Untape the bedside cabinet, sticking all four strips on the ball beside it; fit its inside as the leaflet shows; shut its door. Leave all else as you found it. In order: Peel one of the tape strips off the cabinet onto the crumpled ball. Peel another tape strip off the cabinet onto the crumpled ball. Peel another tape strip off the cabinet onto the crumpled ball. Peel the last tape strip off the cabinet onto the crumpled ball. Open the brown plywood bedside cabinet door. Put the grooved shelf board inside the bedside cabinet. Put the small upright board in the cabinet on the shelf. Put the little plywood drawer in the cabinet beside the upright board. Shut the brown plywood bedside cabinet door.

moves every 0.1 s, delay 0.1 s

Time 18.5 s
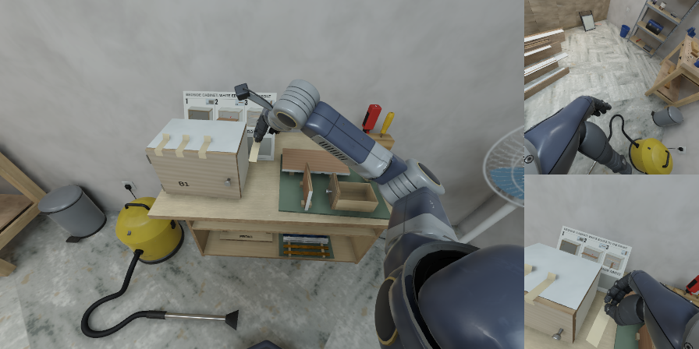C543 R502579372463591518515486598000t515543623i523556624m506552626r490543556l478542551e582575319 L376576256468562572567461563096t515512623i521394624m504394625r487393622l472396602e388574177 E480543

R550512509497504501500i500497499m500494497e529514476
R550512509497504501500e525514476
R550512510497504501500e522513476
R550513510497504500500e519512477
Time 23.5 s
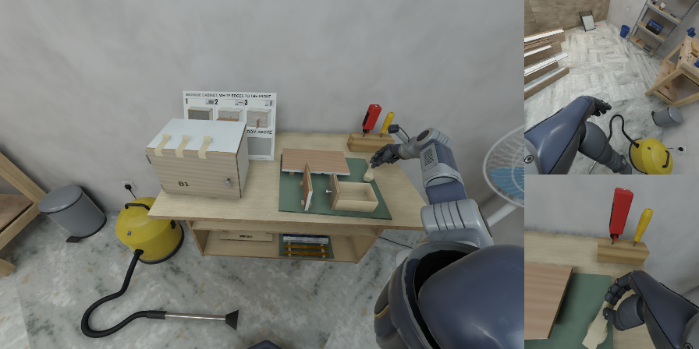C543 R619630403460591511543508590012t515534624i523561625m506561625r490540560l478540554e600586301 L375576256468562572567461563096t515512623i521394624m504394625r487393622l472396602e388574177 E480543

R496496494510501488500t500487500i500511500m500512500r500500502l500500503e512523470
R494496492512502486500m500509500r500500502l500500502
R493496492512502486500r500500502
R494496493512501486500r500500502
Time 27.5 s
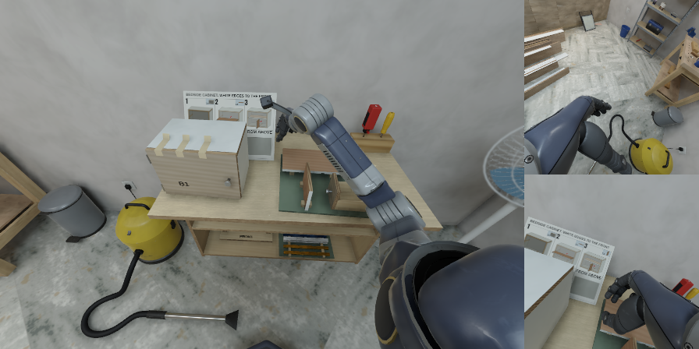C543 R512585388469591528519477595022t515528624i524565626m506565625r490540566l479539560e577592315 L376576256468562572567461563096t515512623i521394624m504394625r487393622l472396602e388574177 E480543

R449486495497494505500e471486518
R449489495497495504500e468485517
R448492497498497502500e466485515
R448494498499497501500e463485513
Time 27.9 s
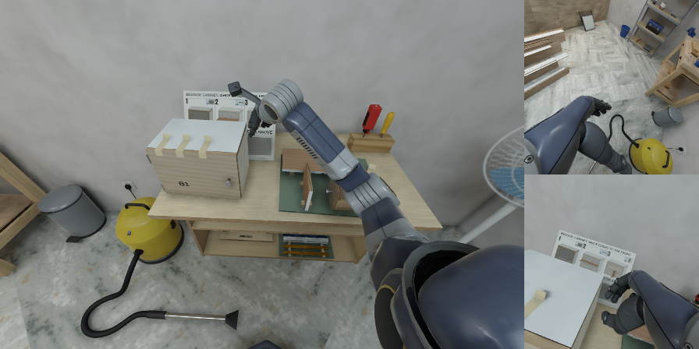C543 R489580387462590521513482598022t515528624i524565626m506565625r490540566l479539560e563585323 L376576256468562572567461563096t515512623i521394624m504394625r487393622l472396602e388574177 E480543

R447496499499498501500e461484511
R447497500499498501500
R450497500
R456497499500498500500
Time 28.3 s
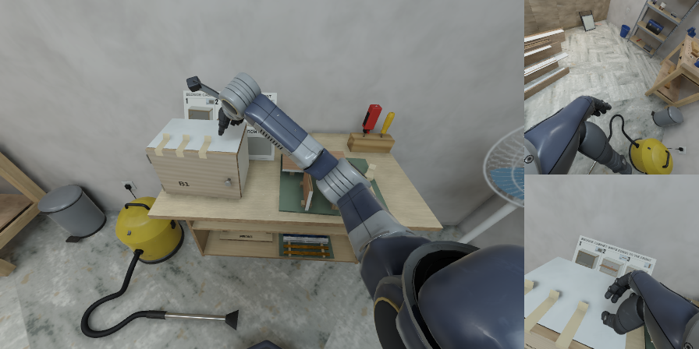C543 R466579387461590518510484598022t515528624i524565626m506565625r490540566l479539560e546579326 L376576256468562572567461563096t515512623i521394624m504394625r487393622l472396602e388574177 E480543

R472498499
R488498499
R498499499
hold
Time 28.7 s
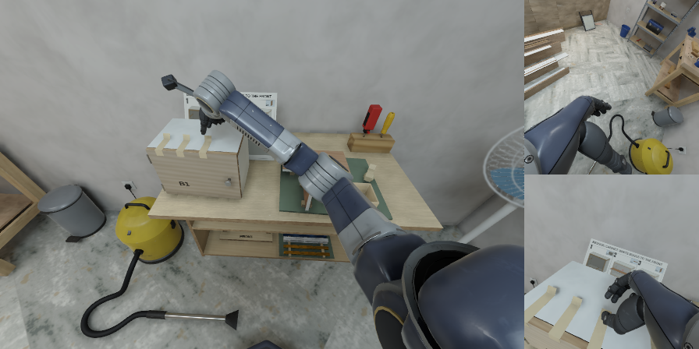C543 R457578387461590518509484598022t515528624i524565626m506565625r490540566l479539560e539576326 L376576256468562572567461563096t515512623i521394624m504394625r487393622l472396602e388574177 E480543

hold
hold
hold
hold
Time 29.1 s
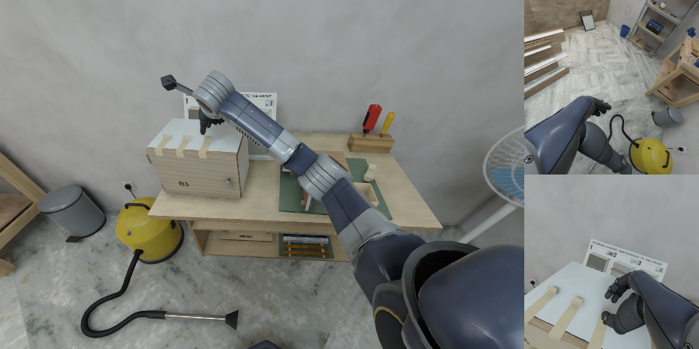C543 R457578387461590518509484598022t515528624i524565626m506565625r490540566l479539560e539576326 L376576256468562572567461563096t515512623i521394624m504394625r487393622l472396602e388574177 E480543

R503500500
hold
hold
R502499499
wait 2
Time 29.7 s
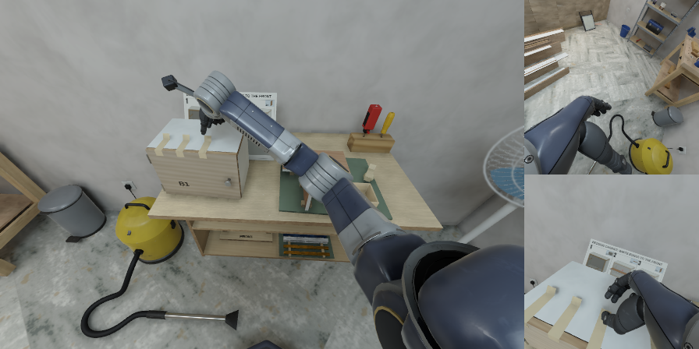C543 R458578387461590518509484598022t515528624i524565626m506565625r490540566l479539560e539577326 L376576256468562572567461563096t515512623i521394624m504394625r487393622l472396602e388574177 E480543

R502512501
R503523502e506511498
R503524502
R503518501
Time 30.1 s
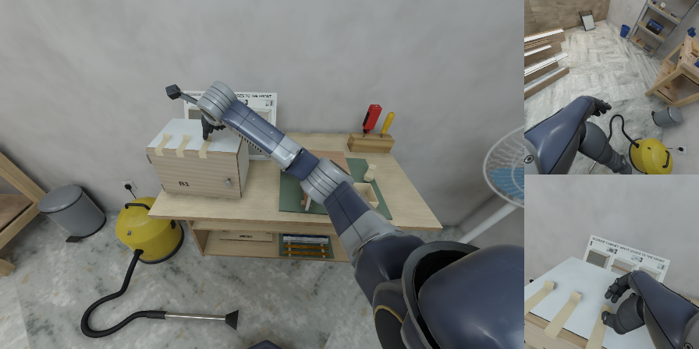C543 R458586388461590518509484598022t515528624i524565626m506565625r490540566l479539560e541580325 L376576256468562572567461563096t515512623i521394624m504394625r487393622l472396602e388574177 E480543

R501509500
R501502499
Rt499503501i500494500m500495500
R501502500t499504501
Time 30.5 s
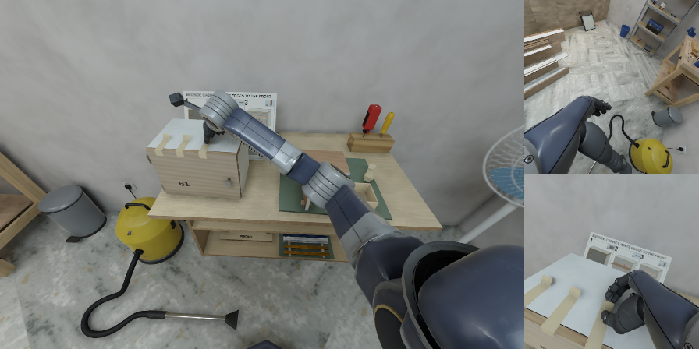C543 R458588388461590518509484598020t516530624i524564626m506565626r490540566l479539560e541582325 L376576256468562572567461563096t515512623i521394624m504394625r487393622l472396602e388574177 E480543

Rt499504500i499493499m500494499
Rt499506500i499493500m500494500
Rt499506500i500498500m500495500
Rm500495500
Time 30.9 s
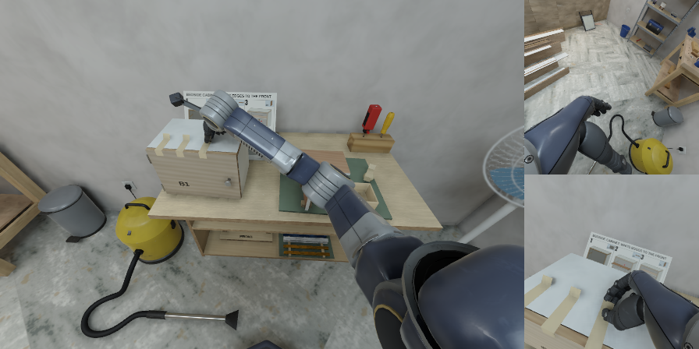C543 R458588388461590518509484598007t516535625i524558626m506557626r490540566l479539560e542582325 L376576257468562572567461563096t515512623i521394624m504394625r487393622l472396602e388574177 E480543

Rt499506500i500500499m500494500
Rt499506499m500495500
Rt499505498i499495499m500499499
Rt500510496i499492498m499497497r500501498l500501498
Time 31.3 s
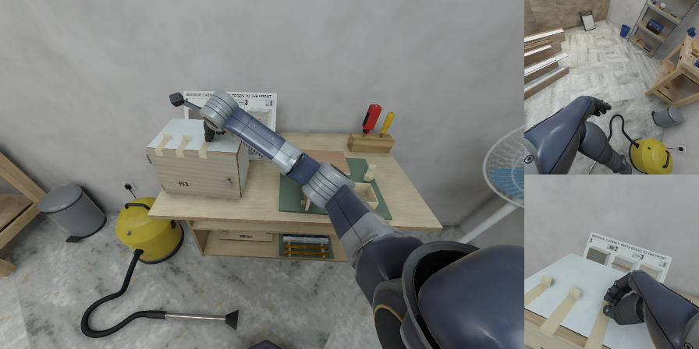C543 R458588388461590518509484598001t516540625i524558626m507554626r490540566l479539560e542582325 L376576256468562572567461563096t515512623i521394624m504394625r487393622l472396602e388574177 E480543

Rt501515494i498490497m499494496r500500497l501500497
Rt501515494l501501497
R501500498i498490496m500493497r500500497l501501497
R501496495r500500497
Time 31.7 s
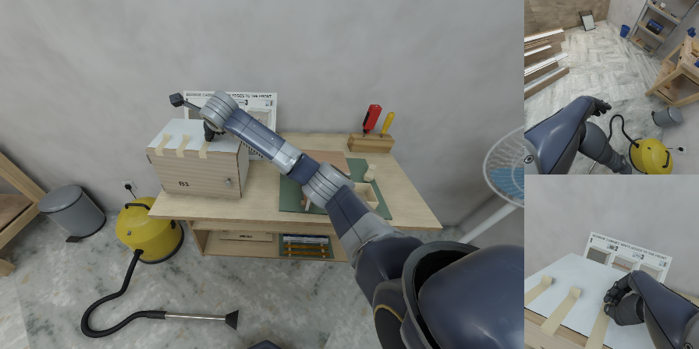C543 R458588388461590518509484598000t516543623i524556626m506553624r490540563l479540556e542582325 L376576256468562572567461563096t515512623i521394624m504394625r487393622l472396602e388574177 E480543

R501492491l500500498
R500491488m499493497r500500497l500500498
R500492487
R500492488r500501497l500501498
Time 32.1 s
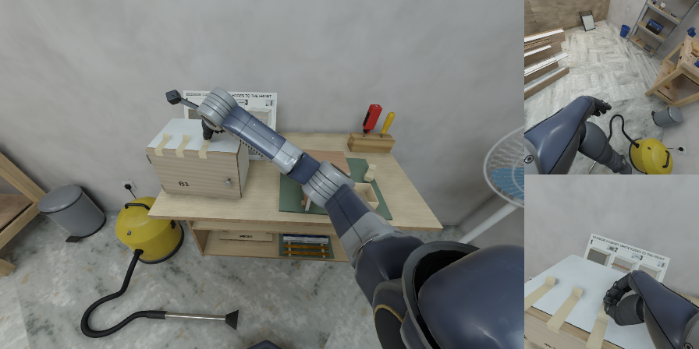C543 R458585385461590519509484598000t516543623i524554625m507554625r490540560l479540554e542581325 L376576256468562572567461563096t515512623i521394624m504394625r487393622l472396602e388574176 E480543

R500492489i498494498m499491496l500501498
R501489490
R502485490t501512496i499496499m499494497r499501498l500501498
R502482487t501509497i499496499m499496498
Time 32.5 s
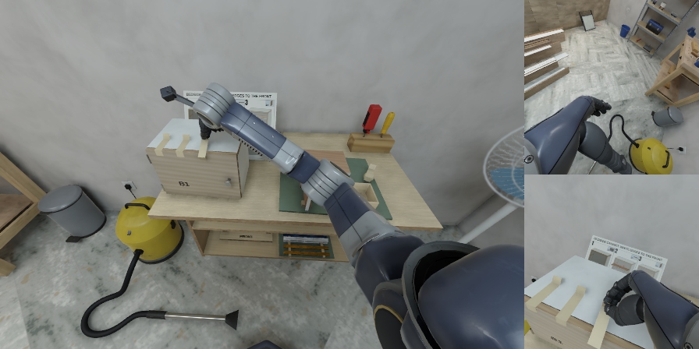C543 R458581381461590518509484598000t515542624i523554625m507552625r490541557l478541552e541580325 L376576256468562572567461563096t515512623i521394624m504394625r487393622l472396602e388574177 E480543

R503481486
R502487490r500502499
R502495496
hold
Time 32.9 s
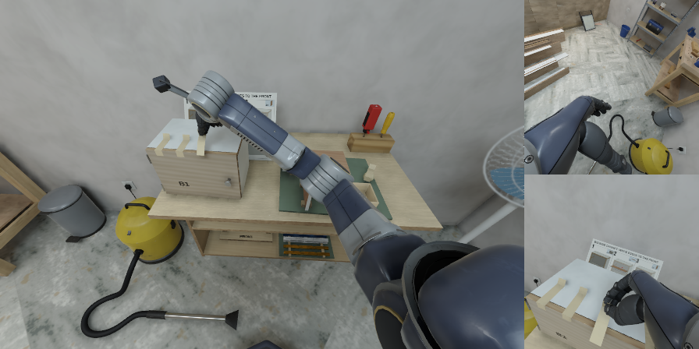C543 R458575376461590518509484598000t515542624i523554625m506553625r490543555l478542551e540578326 L376576256468562572567461563096t515512623i521394624m504394625r487393622l472396602e388574177 E480543

hold
hold
R523499494499500501500e519503501
R545499488
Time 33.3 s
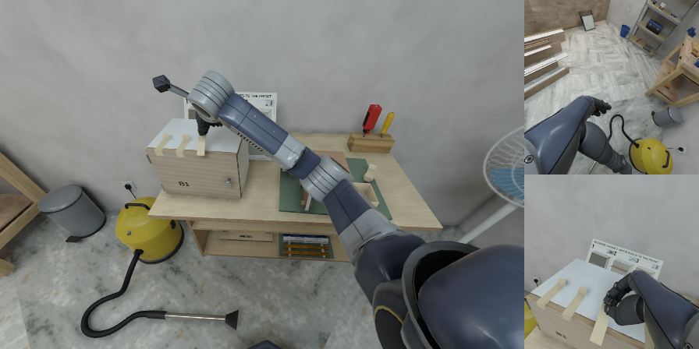C543 R461575375461590518509485598000t515542624i523554625m506553625r490543555l478542551e544578326 L376576256469562572567461563096t515512623i521394624m504394625r487393622l472396602e389574177 E480543

R555500485499501501500t501510496m500495498
R555500485t501511495i499494497m500494497
R553501486498500501500t501513495i499493497
R553502488498500500500t502514494m499493496e538513488
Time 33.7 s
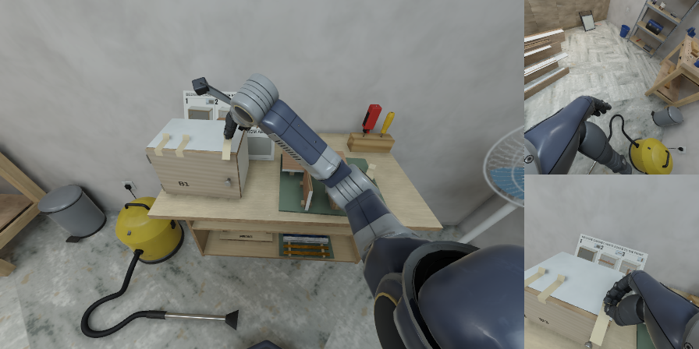C543 R484575369459590517510486598000t515542623i523553625m506553625r490543555l478542551e560586323 L376575256468562572567461563096t515512623i521394624m504394625r487393622l472396602e388574177 E480543

R553504492497501500500e537512486
R553506496497502501500e534514483
R552509502497503501500t501511496i499495498m500495497
R552511506497503500500t501509497i499496499m500496498
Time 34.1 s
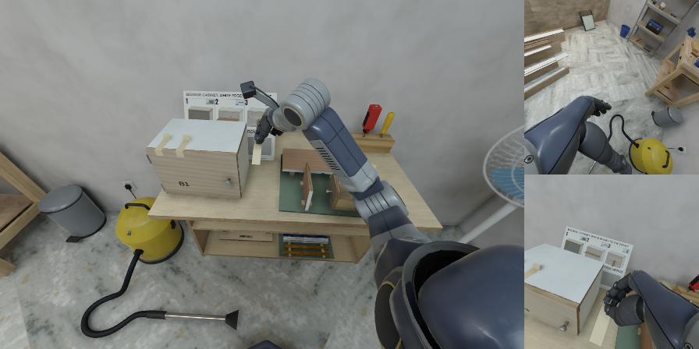C543 R506578368459590515514490599000t515542623i523553625m506553624r490543555l478542551e575592316 L376576256468562572567461563096t515512623i521394624m504394625r487393622l472396602e388574177 E480543

R552512509497504500500
R551513510496504501500t501509497e523512479
R551514510496504501500e522510479
R551514510497504500500t501511496i499495498m500495498e519510480
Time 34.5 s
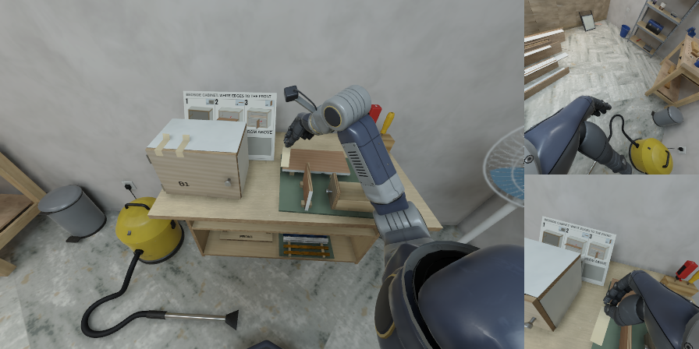C543 R528584372459590512519495598000t515542624i523553625m506553624r490543555l478542551e585598307 L376576256468562572567461563096t515512623i521394624m504394625r487393622l472396602e388574177 E480543

R551514510497504500500t501510497e516509481
R551514510496504501500e514506483
R551513511497504501500t501512496i499495498m499494497e513504485
R551513511497504500500t501513495i499494498
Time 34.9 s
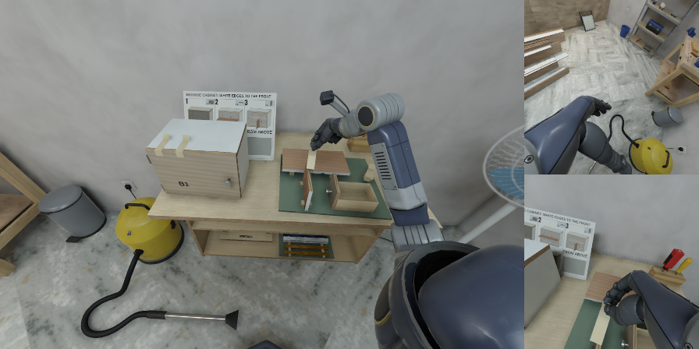C543 R548590377458590510524500597000t515542624i523553625m507553625r490543555l478542551e590601301 L375576257468562572567461563096t515512623i521394624m504394625r487393622l472396602e388574177 E480543

R551514510497504500500t502514494i499493497m499493496
R550514510497504501500t502515494i498492497m500492496
R550514510497504501500
R551513510497504500500e511493494
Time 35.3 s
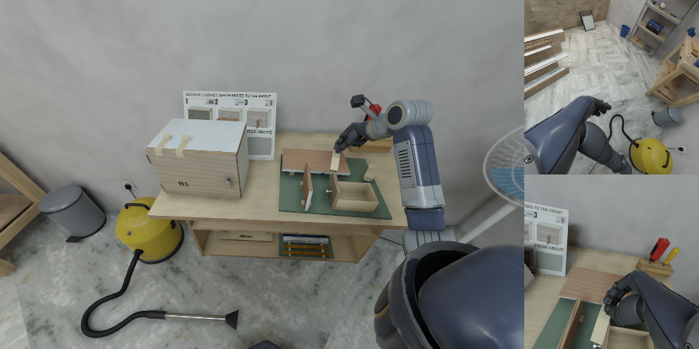C543 R570596382457590508529505595000t515542624i524553625m507553625r490543555l478542551e594602296 L375575257468562572567461563096t515512623i521394624m504394625r487393622l472396602e388574177 E480543

R551513510497504500500e511490496
R550513510497505501500e509489499
R551513510497505501500e508488501
R550513510497504500500e508485504
